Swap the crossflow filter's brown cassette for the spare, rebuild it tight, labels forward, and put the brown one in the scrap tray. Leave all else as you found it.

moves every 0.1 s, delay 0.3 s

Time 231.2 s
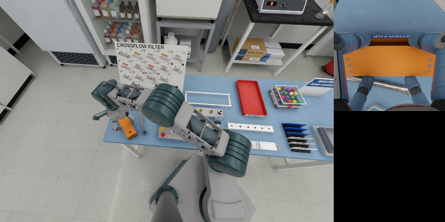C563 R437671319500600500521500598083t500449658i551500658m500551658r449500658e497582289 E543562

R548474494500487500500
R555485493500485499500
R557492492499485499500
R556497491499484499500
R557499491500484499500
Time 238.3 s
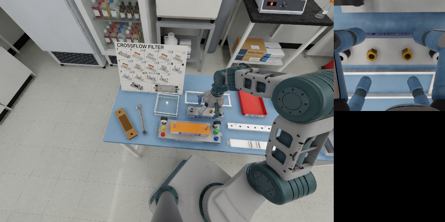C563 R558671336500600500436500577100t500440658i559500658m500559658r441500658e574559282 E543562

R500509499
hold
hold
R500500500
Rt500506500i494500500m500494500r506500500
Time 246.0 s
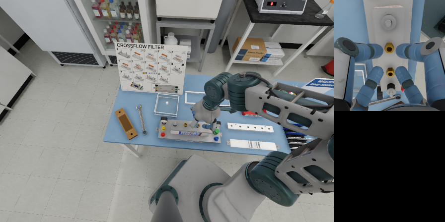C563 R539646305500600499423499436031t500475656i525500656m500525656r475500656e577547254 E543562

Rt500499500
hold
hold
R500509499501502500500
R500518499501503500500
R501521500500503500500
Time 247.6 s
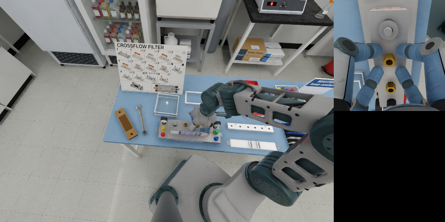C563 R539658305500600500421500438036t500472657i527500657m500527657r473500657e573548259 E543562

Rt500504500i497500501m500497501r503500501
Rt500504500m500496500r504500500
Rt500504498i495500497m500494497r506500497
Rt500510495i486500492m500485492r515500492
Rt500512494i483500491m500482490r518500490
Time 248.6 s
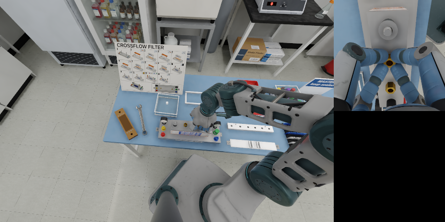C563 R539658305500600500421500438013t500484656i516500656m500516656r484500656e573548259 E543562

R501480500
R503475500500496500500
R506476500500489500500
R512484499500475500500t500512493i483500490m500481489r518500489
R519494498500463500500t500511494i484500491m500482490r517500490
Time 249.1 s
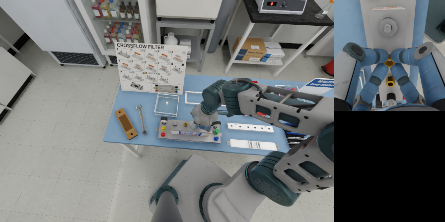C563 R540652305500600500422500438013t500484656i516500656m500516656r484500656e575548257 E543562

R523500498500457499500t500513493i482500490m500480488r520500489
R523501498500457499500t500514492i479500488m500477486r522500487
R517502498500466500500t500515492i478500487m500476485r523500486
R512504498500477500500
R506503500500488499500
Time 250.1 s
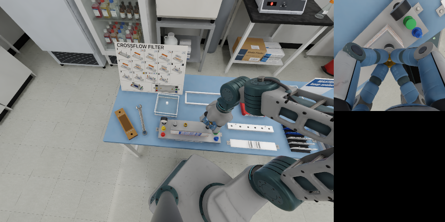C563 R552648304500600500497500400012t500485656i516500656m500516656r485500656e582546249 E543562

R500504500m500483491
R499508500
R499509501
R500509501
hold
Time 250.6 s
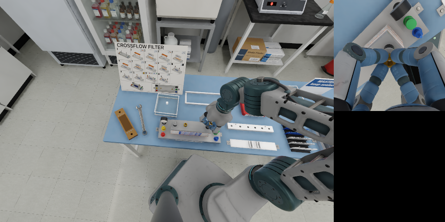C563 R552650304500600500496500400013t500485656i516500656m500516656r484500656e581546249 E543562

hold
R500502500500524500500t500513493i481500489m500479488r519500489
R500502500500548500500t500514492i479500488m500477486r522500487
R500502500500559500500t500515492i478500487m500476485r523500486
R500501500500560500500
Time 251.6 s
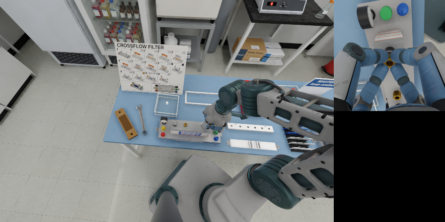C563 R552652304500600500405500468012t500485656i516500656m500516656r485500656e580547251 E543562

R499501500499560500500
R499501500500560500500
R499501500500560500500
R499501500500560501500e502503500
R499501500500560501500
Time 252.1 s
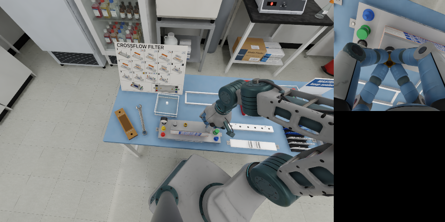C563 R552652304500600500420500561012t500485656i516500656m500516656r485500656e580546251 E543562

R499501500500560501500
R499502501499560500500
R499501500500559500500
R500501500500559500500
R500501500500560501500
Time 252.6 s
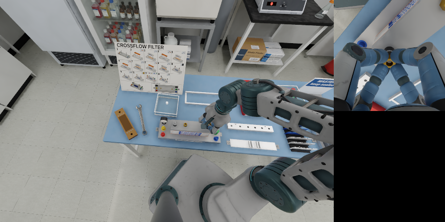C563 R552652304500600500518500598012t500485656i516500656m500516656r485500656e581547251 E543562

R500501500500560500500
R500501500500560500500
R500502500500560500500t500511494i483501491m500482490r517501490
R500501500500560500500t500504498i494500497m500494497r506500497
R500501500500556500500t500499500i501500500m500501500r499500500
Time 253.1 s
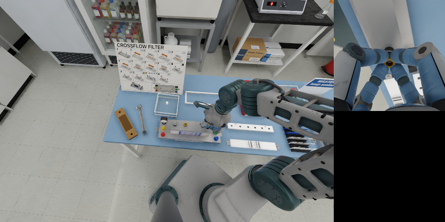C563 R552652304500600500595500530012t500485656i516500656m500516656r485500656e580547251 E543562

R500502500500536500500t500497500i503500500m500503500r497500500
R500502500500510500500t500495500i505500500m500505500r495500500
R500501500500478500500t500493500i507500500m500506500r494500500
R500500500500454500500t500494501i505500501r494500501
R500499500500443500500m500503501
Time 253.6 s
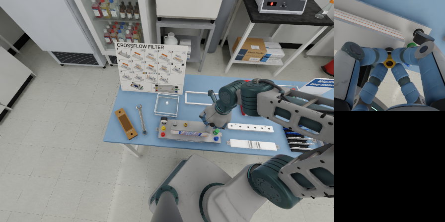C563 R552653304500600500585500448018t500482656i518500656m500519657r482500656e580547251 E543562

R500500500500440500500
R500500500500440500500i501500501
R500500499500441500500
R500500500500441500500
R500500500500440500500
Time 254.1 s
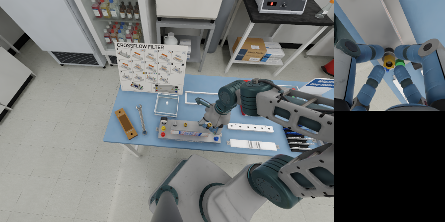C563 R552653304500600500595500532030t500476657i524500657m500524657r476500657e580547252 E543562

R500500500500440500500
R500500500500441500500
R500500500500441500500
R500500500500441500500
R500500500500441500500
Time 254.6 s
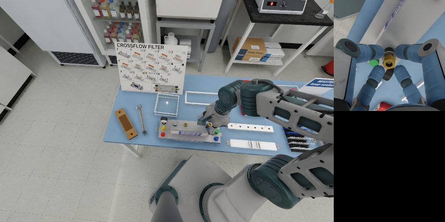C563 R552653304500600500515500599030t500476657i525500658m500524657r476500657e580547252 E543562

R500500500500440500500
R500500500500440500500
R500500500500441500500
R500500500500441500500
R500500500501441500500
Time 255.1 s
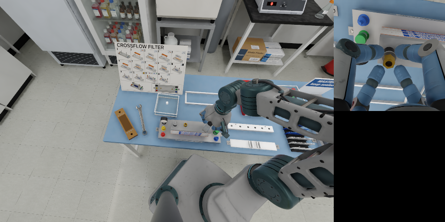C563 R552653304500600500419500559030t500476657i525500658m500524657r476500657e580547252 E543562

R500500500501441500500
R500500500500440500500
R500500500500440500500
R500500500501441500500t500504500i494500500m500495500r504500500
R500499499501441500500
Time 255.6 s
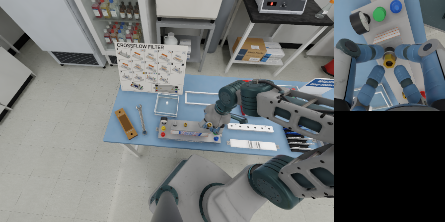C563 R552653304500600500410500456030t500476657i525500658m500524657r476500657e580547252 E543562

R500499500500445499500t500505500i494500500m500495500r504500500
R500500500500465499500t500505500i495500500m500495500r504500500
R500500500500487500500r504500500
Rt500503498i493500496m500493497r506500497
R500500500500504500500t500507496i485500492m500486493r512500494
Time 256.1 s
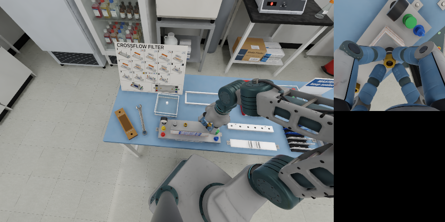C563 R552653304500600500491500400020t500480657i519500658m500519658r480500657e580547252 E543562

R500500500500524500500t500509494i483500490m500484490r514500492
R500500500500546500500t500509495m500484491
R500500500500557500500t500510495i482500490m500483490r515500492
R500499500500559500500t500511494i480500488m500481488r517500490
R500499500500560500500t500513493i477500486m500478486r520500488
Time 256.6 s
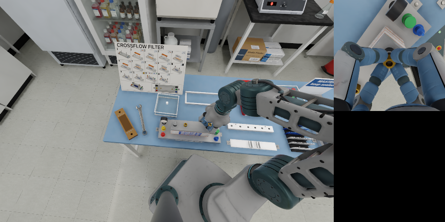C563 R552653304500600500474500404014t500483656i516500657m500516656r484500656e580547252 E543562

R500499500500560500500t500514492i476500485m500477486r521500487
R500499500500560500500
R500499500500559500500
R500499500500559500500t500513493
R500499500500560500500e502503500
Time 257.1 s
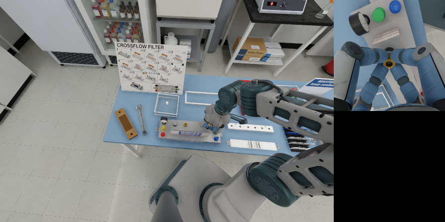C563 R552653304500600500402500479013t500484655i515500656m500515656r485500655e580546252 E543562

R500499500500560500500
R500499499500559501500
R500499500499559501500
R500499500500559500500
R500499500500560500500
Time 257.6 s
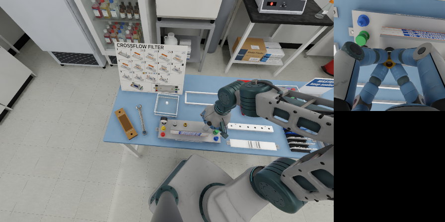C563 R552653305500600500436500577013t500484655i515500656m500515656r485500655e580547252 E543562

R499499500500560500500
R499499500500559500500
R499499500500559500500
R499499500500559501500
R499499500500559501500
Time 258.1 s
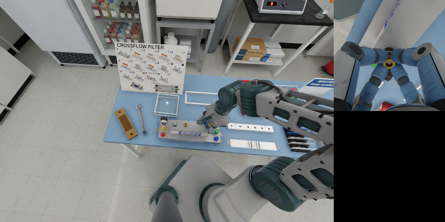C563 R552653304500600500539500592013t500484655i515500656m500515656r485500655e580547252 E543562

R499499500500560500500
R499499500500560500500t500510495i482499490m500482490r516499491
R499499500500559500500t500503498i494500497m500494497r506500497
R499499500500555500500t500499500i501500500m500501500r499500500
R499499500500535500500t500497500i503500500m500503500r497500500
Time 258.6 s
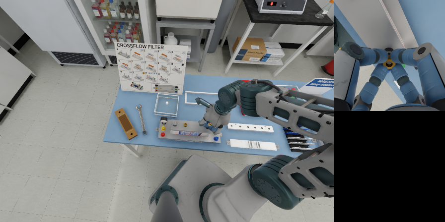C563 R552653304500600500600500508013t500484655i515500656m500515656r485500655e580547252 E543562

R500499500500513500500t500496500i504500500m500503500r496500500
hold
R500500500500500500500t500499500m500501499
Rt500499501i503500500m500503500r498500501
Rt500498501i503500500m500504500r497500501
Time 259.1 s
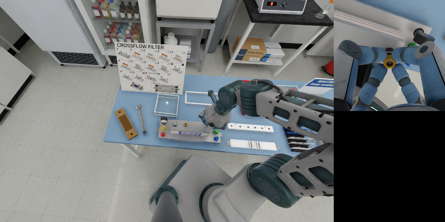C563 R552653304500600500585500447021t500480656i519500657m500519657r481500656e580547252 E543562

R501500500500496500500t500497501i503500500m500504501r497500501
R501500500500476500500i502500501r497500501
R500500500500454500500t500498501
R500500500500443500500r498500501
R500500500500441500500i501500500
R500500500500441500500
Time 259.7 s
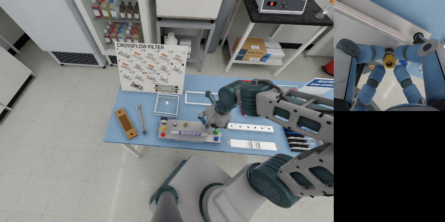C563 R552653304500600500595500468028t500477657i524500657m500524657r477500657e580547252 E543562

R500500500500440500500
R500500500500440500500
R500500500500441500500
R500500500500441500500
R500500500500440500500
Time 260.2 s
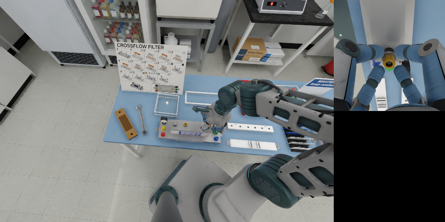C563 R552653304500600500572500569030t500475657i525500657m500524657r476500657e580547252 E543562

R500499500500440500500
R500499500500441500500
R500500500500441500500
R500500500500441500500
R500500500500441500500
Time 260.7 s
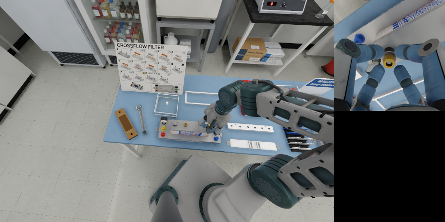C563 R552653304500600500472500596030t500475657i525500657m500524657r476500657e580547252 E543562

R500500500500441500500
R500500500500441500500
R500500499501440500500
R500500499501440500500
R500500500501441499500
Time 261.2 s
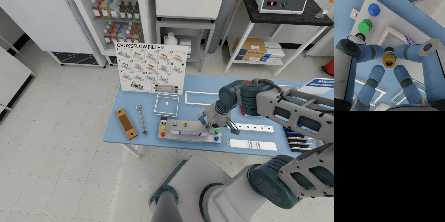C563 R552653304499600500402499520030t500475657i525500657m500524657r476500657e580547252 E543562

R500500500500441499500
R500500500500441500500t500505500i495500500m500496500r505500500
R500500500500441500500
R500500500500444500500t500505500i495500500m500496500r505500500
R500500500500464500500t500505500i495500500m500496500r505500500
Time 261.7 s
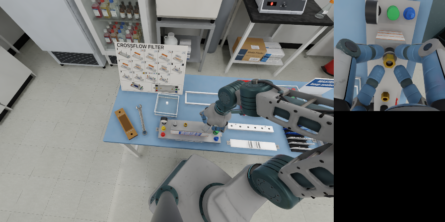C563 R552653304500600500438500422030t500476657i525500657m500524657r476500657e580547252 E543562

Rt500502499i497500499m500498499r503500499
Rt500507497i489500495m500489495r512500495
R500500500500504500500t500513493i480500489m500480489r520500489
R500500500500524500500t500517491i475500485m500475486r525500485
R500499500500546500500
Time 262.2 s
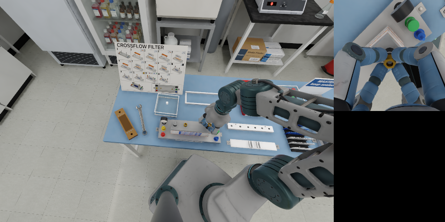C563 R552653304500600500497500400018t500482657i518500657m500519657r483500657e580547252 E543562

R500499500500558500500
R500499500500560500500
R500499500500560500500
R500499500500559500500
R500499499500559500500
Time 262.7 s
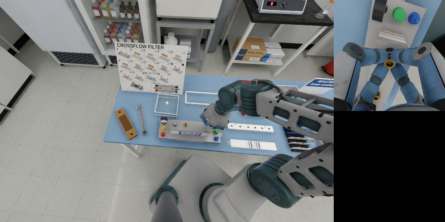C563 R552653304500600500435500424013t500484656i516500656m500516656r485500656e580547252 E543562

R500499499500559500500
R499499500499559500500e503502499
R499499500499560500500
R499499499500560500500
R499499500500559500500
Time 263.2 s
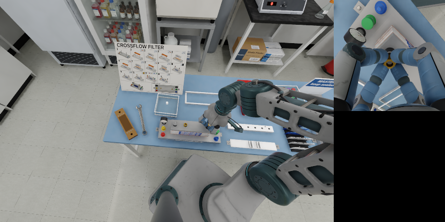C563 R552653304500600500402500522013t500484656i516500656m500516656r485500656e580546251 E543562

R499499500500559501500
R499499500500559501500
R499499500500559500500
R499499500500560500500
R499499500500560500500
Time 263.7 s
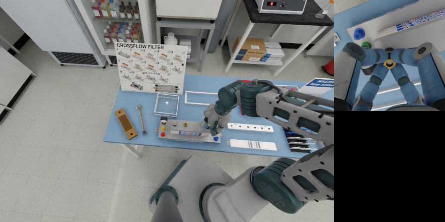C563 R552653304500600500474500597013t500484656i516500656m500516656r485500656e580547252 E543562

R499499500500559500500
R499499500500559500500
R499499501500559501500
R500499501500560501500
R500499501500560500500t500511494i482499490m500482490r518499490
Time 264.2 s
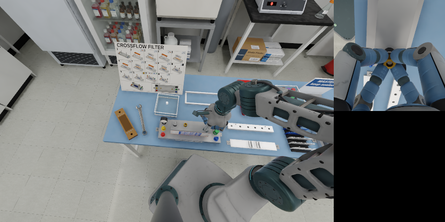C563 R552653304500600500574500568013t500484656i516500656m500516656r485500656e580547252 E543562

R500499501500559500500t500504498i494500497m500494497r506500497
R500499500500555500500t500499500i501500500m500501500r499500500
R500499500500536500500t500497500i503500500m500503500r497500500
R500500500500510500500t500495500i505500500m500505500r495500500
R500500500500478500500t500494500i507500500m500506500r493500500
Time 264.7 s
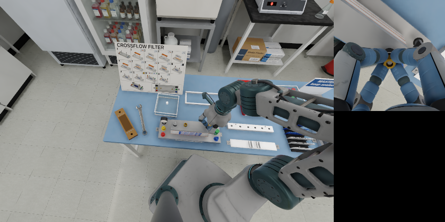C563 R552653304500600500594500467015t500484657i516500656m500517656r484500657e580547252 E543562

R501500500501454500500i505500501
R500500500501443500500t500497501
R500500499500440500500m500501501
R500500500500440499500i501500500
R500500500500441500500
